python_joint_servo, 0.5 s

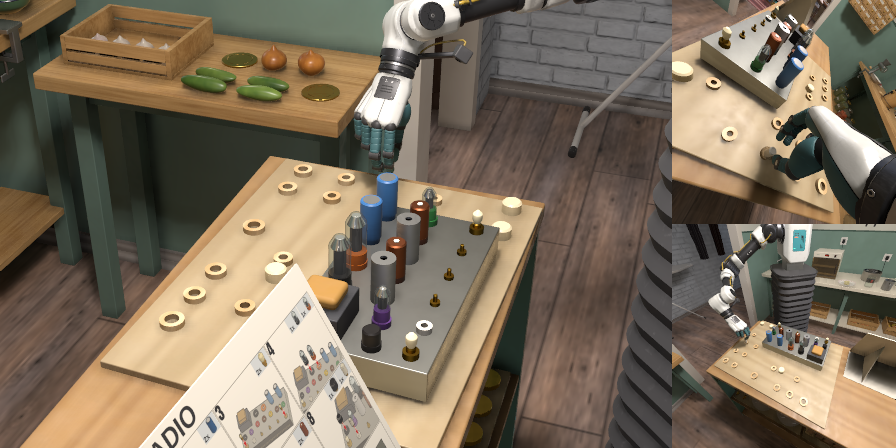R joints -6 57 90 85 -58 -51, 387 -463 75, 0 0 -100, 75 66 0, 22, tips 15 29 124, 24 65 125, 7 65 125, -10 40 66, -21 39 59. Torso joints 458. Base. Camera 1064 848 882, -34 -77 -53, -91 41 0
arm.servo_j([-0.102, 0.997, 1.568, 1.487, -1.009, -0.892])
arm.gripper.move(0.022)
arm.move_thumb(0.015, 0.029, 0.124)
arm.move_index(0.024, 0.065, 0.125)
arm.move_middle(0.007, 0.065, 0.125)
arm.move_ring(-0.010, 0.040, 0.066)
arm.move_little(-0.021, 0.039, 0.059)
torso.move(0.458)
base.move(0.000, 0.000, 0.000)

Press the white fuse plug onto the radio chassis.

arm.servo_j([-0.079, 0.942, 1.518, 1.452, -1.022, -0.935])
arm.move_thumb(0.015, 0.028, 0.124)
arm.move_ring(-0.010, 0.040, 0.067)
arm.move_little(-0.022, 0.039, 0.059)
